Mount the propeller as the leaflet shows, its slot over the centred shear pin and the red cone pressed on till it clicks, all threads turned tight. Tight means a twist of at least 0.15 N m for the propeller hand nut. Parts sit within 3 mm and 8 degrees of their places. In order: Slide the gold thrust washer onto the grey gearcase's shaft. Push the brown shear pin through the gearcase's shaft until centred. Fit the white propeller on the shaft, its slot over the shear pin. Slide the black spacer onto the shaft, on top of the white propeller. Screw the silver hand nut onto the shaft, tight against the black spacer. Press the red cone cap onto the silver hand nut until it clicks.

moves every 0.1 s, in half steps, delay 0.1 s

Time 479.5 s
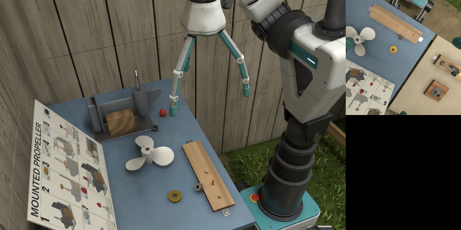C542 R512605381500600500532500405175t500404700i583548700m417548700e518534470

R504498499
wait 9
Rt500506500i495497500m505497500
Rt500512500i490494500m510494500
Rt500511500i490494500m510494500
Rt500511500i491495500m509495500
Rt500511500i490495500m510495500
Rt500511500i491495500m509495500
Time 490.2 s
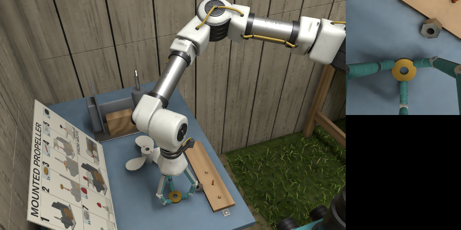C542 R493705380500600500532500405035t500477699i522513699m479513699e527597454

R497426514
R493402530
R485390550
R480386567
R476390582
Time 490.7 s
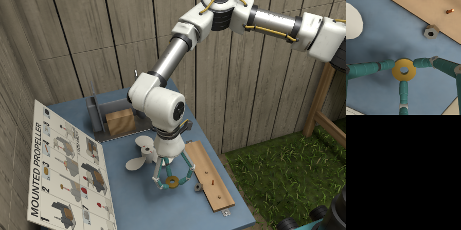C542 R490687387500600500532500405035t500477699i522513699m479513699e532590462

R473396591e539470563
R470402597
R469406601
R468410605
R468414608
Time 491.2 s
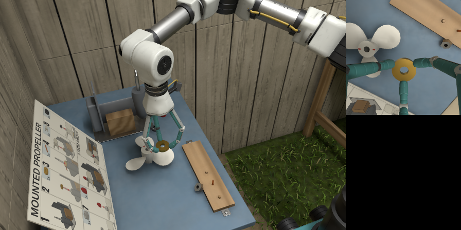C542 R484669404500600500532500405035t500477699i522513699m479513699e538585473

R466418609
R465420611
R465424614i480489493m518488493e526492531
R465428614e524492527
R465432616e523490522
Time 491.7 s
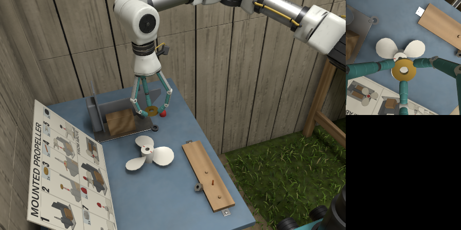C542 R475652429500600499532499405035t500477699i521513699m479512699e547583484

R465436619
R462442622
R461448624
R461458624
R464468624
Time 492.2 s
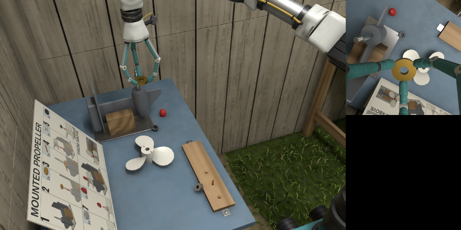C542 R467641454500600499532499405035t500477699i521513699m479512699e549582487

R468480611
R474488589
R485494555
hold
R502494507
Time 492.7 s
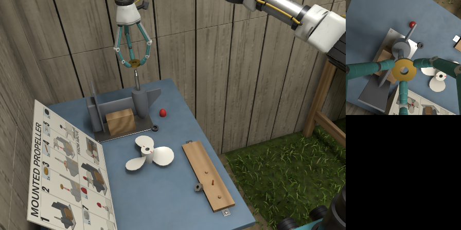C542 R461639471500600499532499405035t500477699i521513699m479512699e548583486

hold
hold
hold
R503520500
R501542501
R503562503t500513497m519489493
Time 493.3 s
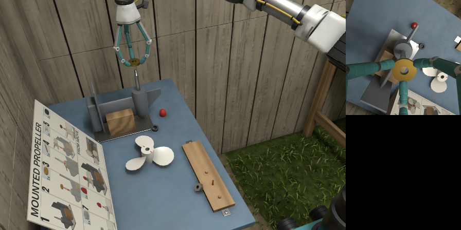C542 R461639472500600500532500405035t500477699i521513699m479512699e548583486

R501564501e500524508
R504556499
R504548499
R504552499
R504562499
